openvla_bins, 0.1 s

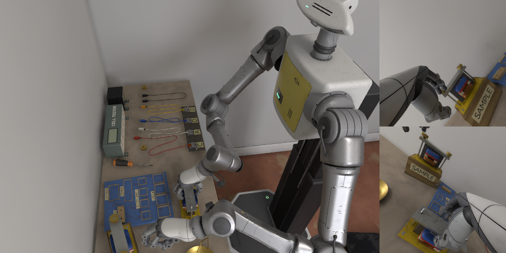R -4 274 1149, -1 70 72, -99 9 -10, 47, tips 13 17 134, 26 80 136, 7 80 135, -11 46 63. L -104 364 886, -51 73 46, 86 41 30, 39, tips 14 -23 134, 26 -78 136, 7 -78 135, -11 -43 71. Base. Camera 1109, 0 -70 -71

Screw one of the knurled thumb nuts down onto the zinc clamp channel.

128 127 127 128 128 128 116 128 129 128 128 128 128 128 128 128 128 127 130 128 128 128 128 128 128 95 128 128 128 128 128 128 128 128 128 128 128 128 128 128 128
